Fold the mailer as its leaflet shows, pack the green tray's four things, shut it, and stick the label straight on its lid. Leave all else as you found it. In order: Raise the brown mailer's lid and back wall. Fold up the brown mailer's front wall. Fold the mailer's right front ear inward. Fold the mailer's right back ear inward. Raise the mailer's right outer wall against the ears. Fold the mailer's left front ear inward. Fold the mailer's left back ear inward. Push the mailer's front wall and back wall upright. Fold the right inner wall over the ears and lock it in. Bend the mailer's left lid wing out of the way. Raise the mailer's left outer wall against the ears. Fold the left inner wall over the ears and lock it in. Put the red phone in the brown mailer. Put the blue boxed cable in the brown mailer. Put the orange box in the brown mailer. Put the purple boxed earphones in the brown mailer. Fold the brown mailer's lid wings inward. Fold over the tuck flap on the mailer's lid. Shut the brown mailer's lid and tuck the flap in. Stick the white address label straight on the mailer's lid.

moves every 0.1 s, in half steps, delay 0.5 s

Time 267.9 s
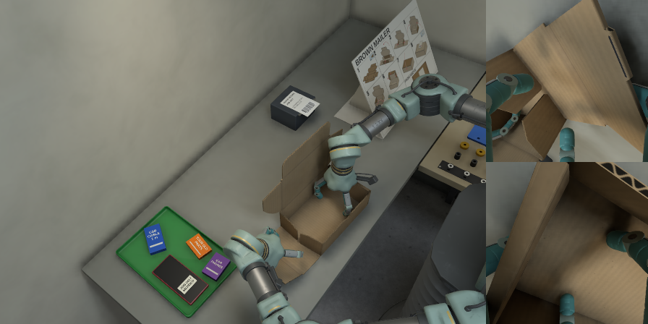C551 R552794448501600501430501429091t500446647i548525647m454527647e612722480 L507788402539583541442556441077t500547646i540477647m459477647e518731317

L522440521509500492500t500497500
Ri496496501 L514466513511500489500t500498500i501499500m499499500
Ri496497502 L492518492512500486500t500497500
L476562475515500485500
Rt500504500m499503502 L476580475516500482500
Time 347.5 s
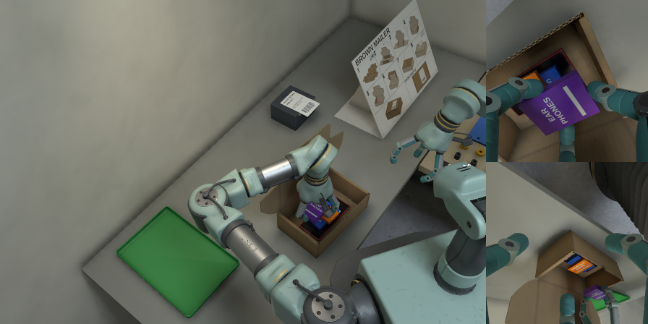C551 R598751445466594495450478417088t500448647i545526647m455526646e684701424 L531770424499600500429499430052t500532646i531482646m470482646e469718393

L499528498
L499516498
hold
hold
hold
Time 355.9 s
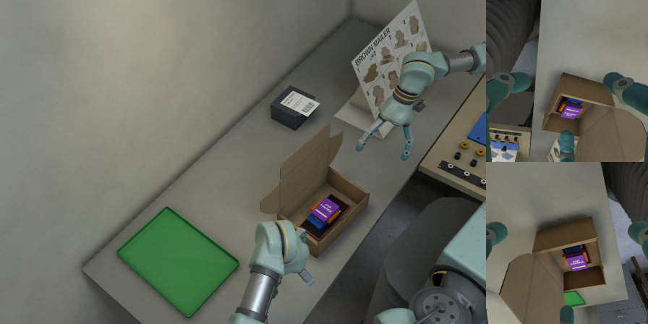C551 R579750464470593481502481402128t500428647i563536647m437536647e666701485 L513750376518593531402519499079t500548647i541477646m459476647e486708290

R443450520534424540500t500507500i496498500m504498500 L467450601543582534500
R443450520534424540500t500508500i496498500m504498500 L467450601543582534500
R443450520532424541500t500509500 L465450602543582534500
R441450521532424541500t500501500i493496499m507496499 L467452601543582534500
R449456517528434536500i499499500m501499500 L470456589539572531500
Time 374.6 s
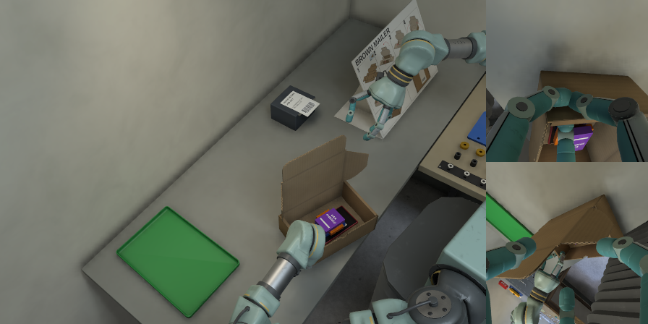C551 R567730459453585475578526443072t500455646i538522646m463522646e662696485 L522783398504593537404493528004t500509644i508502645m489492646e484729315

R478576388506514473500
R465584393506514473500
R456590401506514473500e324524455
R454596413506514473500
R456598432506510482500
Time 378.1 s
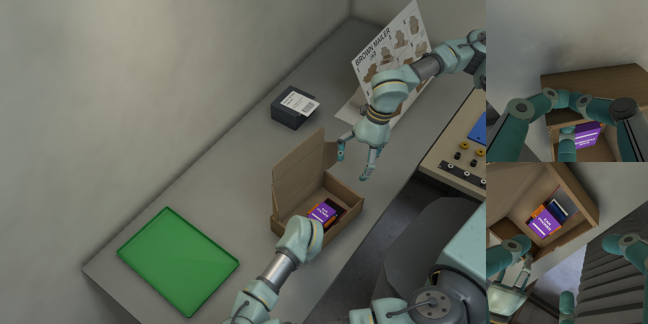C551 R561744444476595479588512454081t500451647i543524646m458524647e639691484 L521783401504593537404493528004t500508644i506501645m486492646e484729318

R440500563
R453510537
R473506518
hold
hold
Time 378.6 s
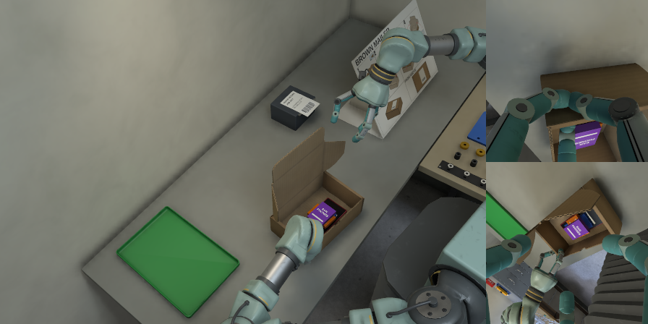C551 R556729463455585472582527450081t500451647i542524647m458524647e651693485 L521783401504593537404493528004t500508644i506501645m486492646e484729318

hold
R490516491
R480534484501500502500
R471550478
R468556477503500501500
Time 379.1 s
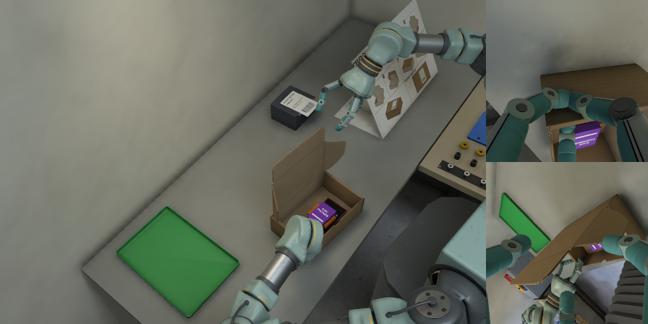C551 R547729471448580471579531447081t500451647i542524647m458524647e647695486 L521783401504593537404493528004t500508644i506501645m486492646e484729318

R468556477
R471554478500502500500
R480542484491514489500
R492528492481528476500t500501500i499500500m501500500
R500516500472542464500t500505499i494497499m506497499
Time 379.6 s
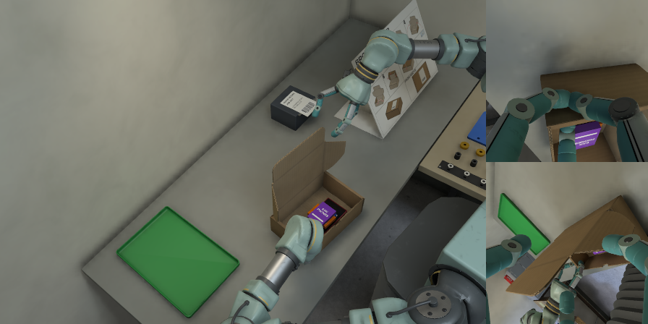C551 R544735469448580471578532447081t500451647i542524647m458524647e645698486 L521783401504593537404493528004t500508644i506501645m486492646e484729318

R504510505467548462500t500503500i497498500m503498500
R506508499465544469500t500505499i493496499m506496499
R508508494465536478500t500513498i484491497m515491497
R511506489465530489500t500501500i498499500m502499500
R511506489467526494500t500510499i488494498m513493498
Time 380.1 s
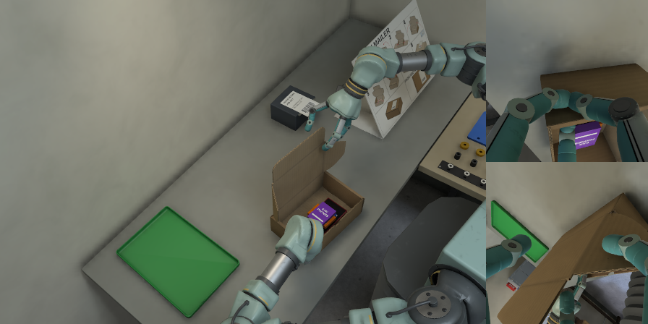C551 R540744466451582471576523439081t500451647i542524646m458524647e640702486 L521783401504593537404493528004t500508644i506501645m486492646e484729318

R508502492478518499500t500497501i506505502m494503501
Ri506506502m493502501
Ri509508502m490504501
R500498496498502501500i507508502m492502502
Rm494500501
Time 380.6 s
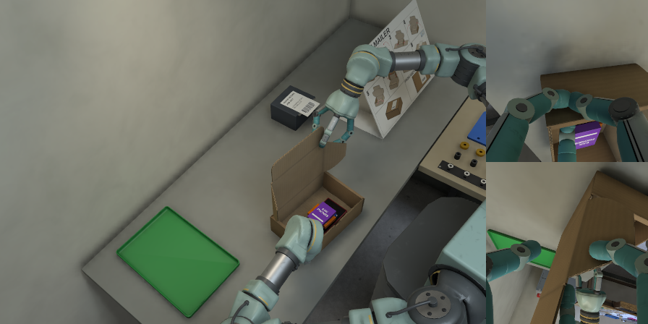C551 R541746466457583463558494419058t500460646i531517645m469519645e636702485 L521783401504593537404493528004t500508644i506501645m486492646e484729318

Ri503506501
Rm498497500
Ri501505500m499497500
R500500496496502502500i500505500m500496500
R501502493488510503500i499505500
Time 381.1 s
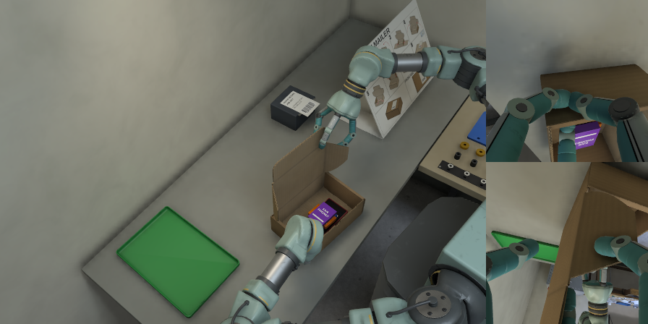C551 R542746465455580460553488416069t500459646i538520647m463523647e638705486 L521783401504593537404493528004t500508644i506501645m486492646e484729318

R504504490478518505500i499502499m500498499
R505506487472522510500t500506499i491496498m508494498
R503504486473522514500t500513497i483491495m516490495
R499504483479514518500t500521494i473486491m526484490
R493500479489504520500t500519495i475488492m523487492
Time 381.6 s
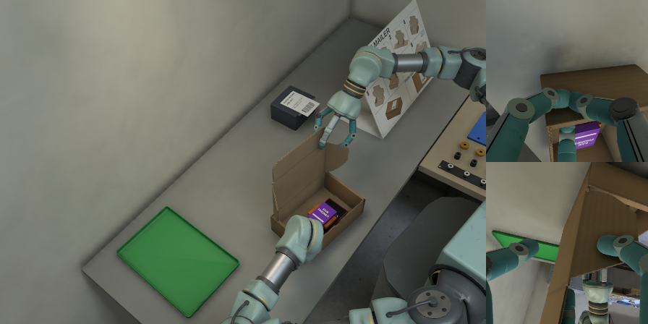C551 R542747465455579459553487416070t500459646i539521647m462523647e639705486 L521783401504593537404493528004t500508644i506501645m486492646e484729318

R490498476499496522500t500492503i507506504m492505504
R489496474506488524500t500486505i515513508m484509506 Lm530517477
R487496475511482526500i520517509m481510506
R487498475513480525500i517516506m485505503 L505500502502502499500
Ri512514504m490502502
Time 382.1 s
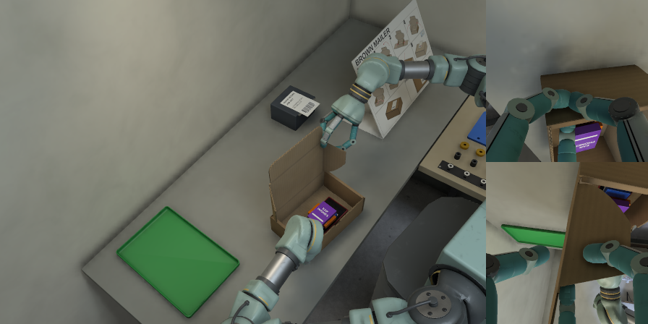C551 R542748462444569454544477413031t500475642i521509641m480512641e644712486 L521783401504593537404493528004t500508644i506501645m486492646e484729318

R495498487507492510500i505511501m496500500
R498498494i499507500m504498499
Ri495504499m507497498
Ri492501499
Ri491498499
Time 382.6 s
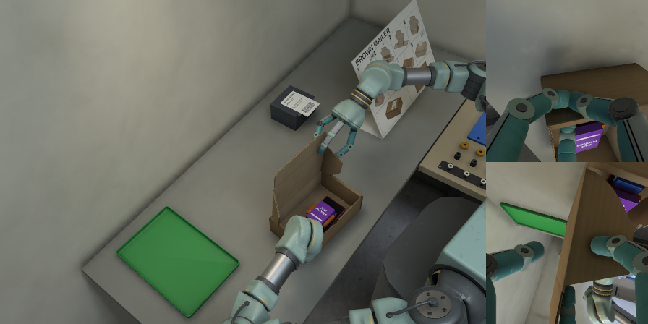C551 R539747459438562451555489417063t500465646i538518648m464521648e646717486 L521783401504593537404493528004t500508644i506501645m486492646e484729318

Ri490497499
Ri491496499
Ri491496498
Ri492496498
Ri493496498
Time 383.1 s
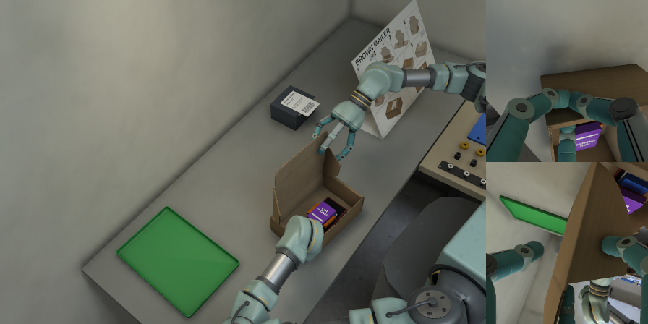C551 R539747458438561451557492418063t500464646i539525648m468518646e646718485 L521783401504593537404493528004t500508644i506501645m486492646e484729318

Ri495497499
Ri496497499
Rt500499500i497498500
R502498504495506493500
R505500511488514481500i498500500m499500500
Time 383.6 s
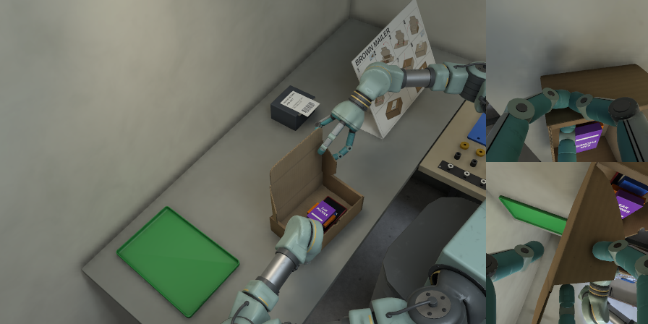C551 R539747458438561451557492418056t500464646i531520646m469518646e646718485 L521783401504593537404493528004t500508644i506501645m486492646e484729318

R509500520486518471500i498500500
R511498526486520467500t500498500i500501500m498501500
R510496524498508470500t500497500i502502500m498502500
R507492521513494475500t500498500m499501500
R511478521519488483500t500494500i506505500m495503500
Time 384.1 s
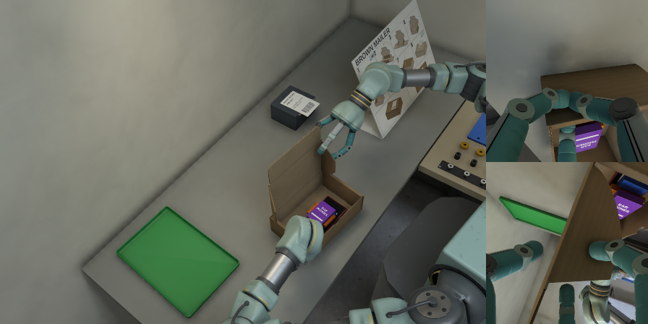C551 R539747458438561451556490417055t500464646i530517646m468518646e646718485 L521783401504593537404493528004t500508644i506501645m486492646e484729318

R522458526515490489500i506505500
R533440532i506505500
R541426539504498498500
R538414543509496496500t500498500i502500500m498501500
R535400546519492490500
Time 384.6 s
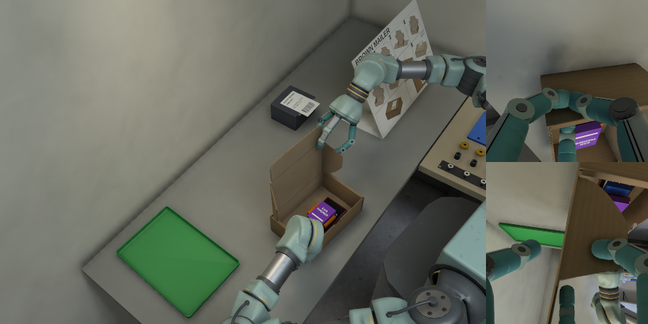C551 R541747463448571453547478415061t500461646i533519646m467519646e642713486 L521783401504593537404493528004t500508644i506501645m486492646e484729318

R523394544528490484500i500499500
R509394537534488479500
R486410519540486476500
R462430499547484473500
R438456476552482469500
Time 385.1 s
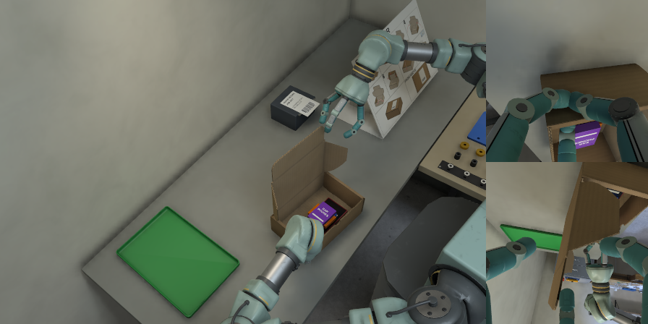C551 R547735471453576456550482415073t500456646i539523646m462522646e644703486 L521783401504593537404493528004t500508644i506501645m486492646e484729318

R420474460556480468500
R411488449558480467500
R409496445557480469500
R414504441544484475500
R422510440529490486500
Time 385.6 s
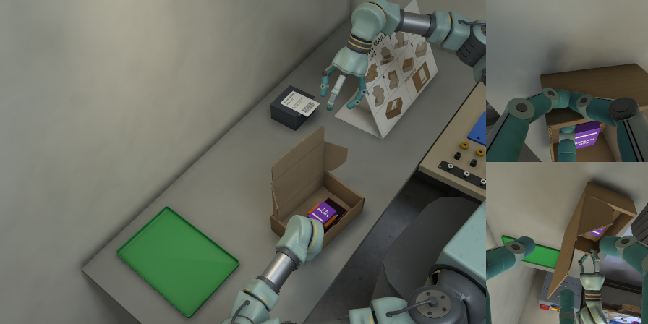C551 R546718476468591474556496417074t500455646i539523646m461522646e635683482 L521783401504593537404493528004t500508644i506501645m486492646e484729318

R429516439
R435520439
R438524437500500500500
R440524434
R439524433
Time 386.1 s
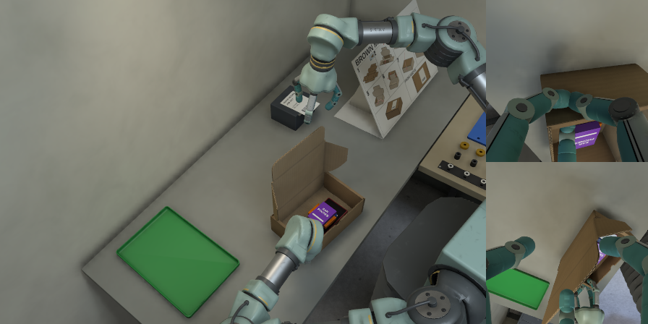C551 R529717468490599506567511427074t500455646i539523646m461522646e608668466 L521783401504593537404493528004t500508644i506501645m486492646e484729319

R441524434
R454518448
hold
R492504486
R501500497
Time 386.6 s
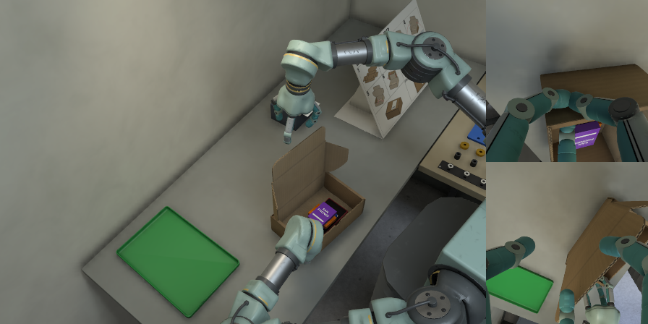C551 R516722455492599509568512428074t500455646i539523646m461522646e592669455 L521783401504593537404493528004t500508644i506501645m486492646e484729318

hold
hold
R522500491500502500500
R541502478500506500500
R556504463497506497500
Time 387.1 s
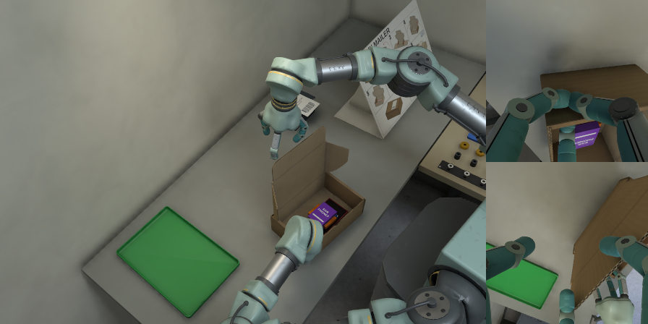C551 R508725447492599509568512428074t500455646i539523646m461522646e584672447 L521783401504593537404493528004t500508644i506501645m486492646e484729319

R561506450491504493500
R563512438487502490500
R563518434486500488500
R561526435489500489500
R557532441492500491500
R549538447493500494500
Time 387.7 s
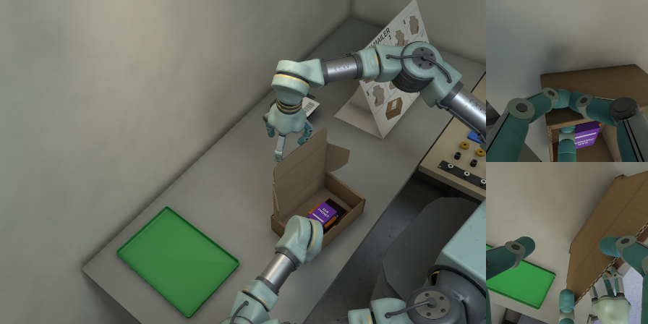C551 R512725445492599509567512426074t500455646i539523646m461522646e587671451 L521783401504593537404493528004t500508644i506501645m486492646e484729319

R540542457t500499500i501501500m498504501
R530546468m498506501
R519550479t500496500i504502500m495508501
R511550491i504503500m494509501 Lm529519477
R504552498i504503500m492510501
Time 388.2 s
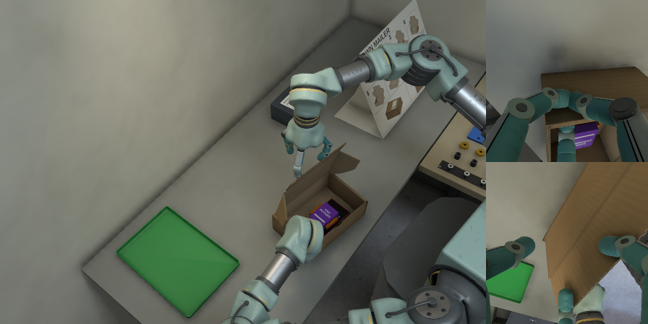C551 R524729433498600502566502425073t500455646i539522646m462520646e591672456 L521783401505593537404493529004t500508644i507501645m487492646e484729319

R495550509t500496500i507505500m489513501
R489544515t500498500i507504501
R483538520t500496500i510506500m487512500
R480532526t500498500i508505501m494504500
R478530529m502496500
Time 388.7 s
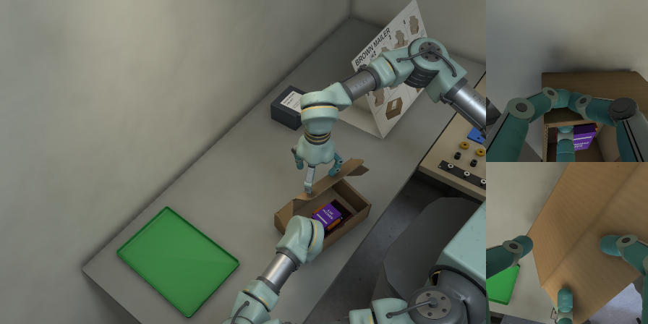C551 R529737427499600499566500425076t500452646i541523646m461520646e592677459 L521783401505593537404493529004t500508644i507501645m488491646e484729318

R477528534t500504500i501496502m502495500
R477526534i498493501m509492500
R478524531t500505500i493490501m506495500
R482518525t500505500i491491500m510494500
R486512517i497495500m504497500
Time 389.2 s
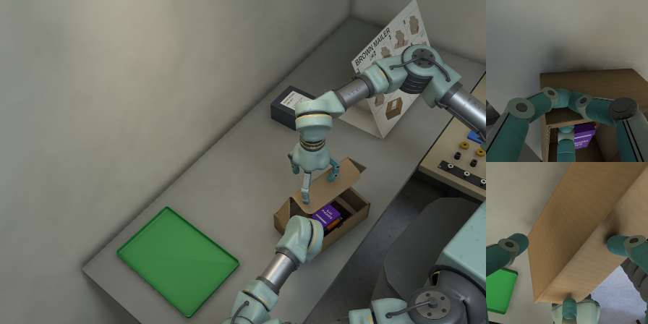C551 R527745429501600499566499425095t500448646i544530645m449533647e590681459 L521783401505593537404493529004t500508644i507501645m487491646e484729319

Rt500503500i497495500m504497500
Ri497496500
R498502505m502499500
Rt500503500m504498500
R500500504i496496500
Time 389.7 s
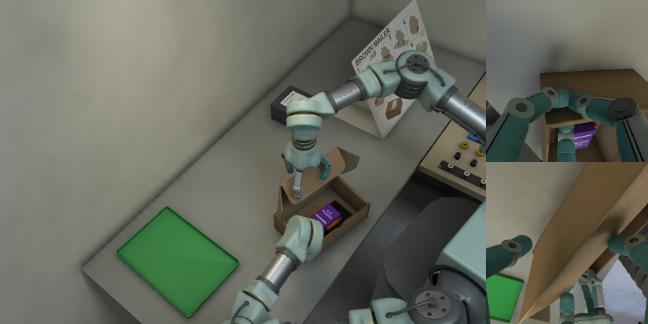C551 R523749434501600499566499425083t500453646i544528646m457525647e588685458 L521783401505593537404493529004t500508644i507501645m487491646e484729319

hold
hold
Rt500503500i496496500m505497499
Rt500511498i486490498m515492496
Rt500520495i476484494m524486492
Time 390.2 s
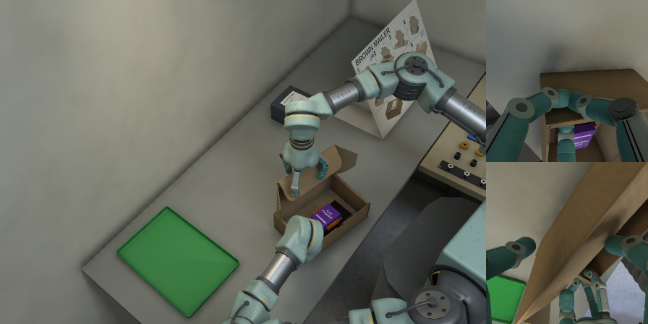C551 R522750435501600499566499425076t500456646i543527646m461522647e588685458 L521783401505593537404493529004t500508644i507501645m487491646e484729319

Rt500497501i497496501m496502501
Rt500490502m487507503
Rt500486502i511504503m481510504
Rt500495500i509502501m492504501
Ri507500501m499500500
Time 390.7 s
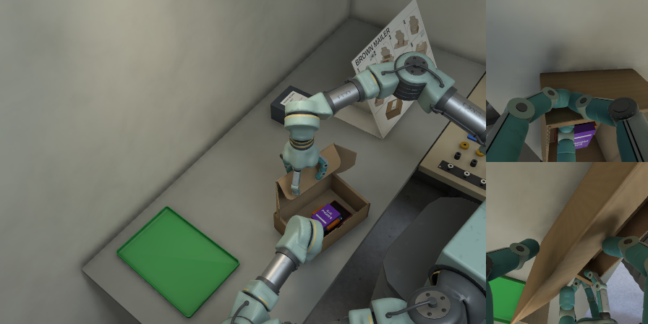C551 R522750435500600500566499425064t500462646i538524646m468519646e588685458 L521783401505593537404493529004t500508644i507501645m487491646e484729319

Rt500501500i506499501
Rt500501500
hold
Ri503497500
R504496498i502496500
